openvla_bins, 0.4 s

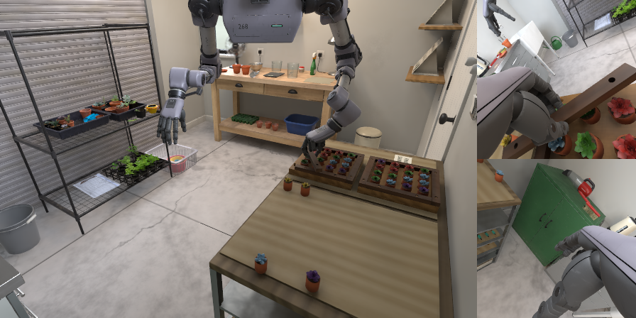R -231 -93 1065, 2 88 47, -21 46 -86, 96, tips 15 -12 123, 26 105 124, 5 106 125, -16 106 122, -40 102 103. L 311 -21 1167, -4 89 46, 100 6 -1, 18, tips 16 -30 124, 22 -64 126, 5 -64 125, -12 -43 56, -28 -40 51. Base. Camera 622, -2 -89 -46

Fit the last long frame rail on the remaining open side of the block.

128 128 128 128 128 128 255 128 128 128 128 128 128 128 128 128 128 128 128 128 128 128 119 111 162 129 179 155 9 128 128 128 128 128 128 128 128 128 128 128 128 128 128 128 128 128 128
